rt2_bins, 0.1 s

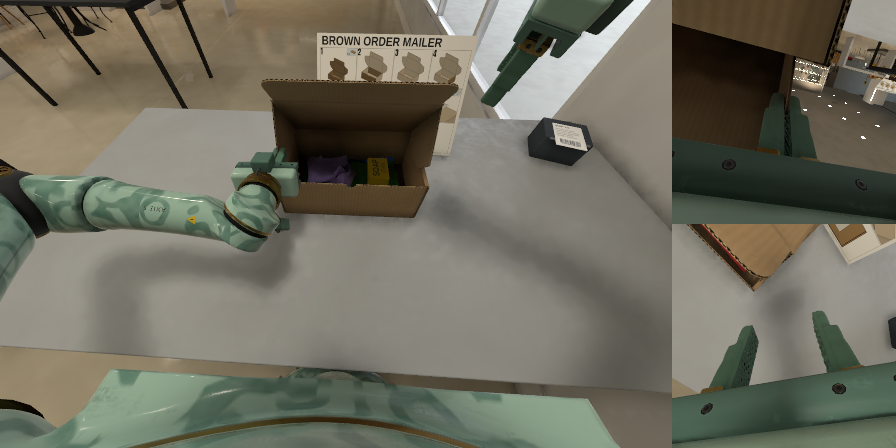R 515 -203 333, 31 1 -95, 84 -48 27, 53. L 556 144 160, 98 0 -21, -1 100 -2, 3. Base. Head 3 56. Camera 173 3 475, 56 3 -83, 5 -100 0

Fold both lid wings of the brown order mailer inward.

0 132 139 131 126 132 140 131 127 128 125 129 125 127 244 128 128 128 128 128
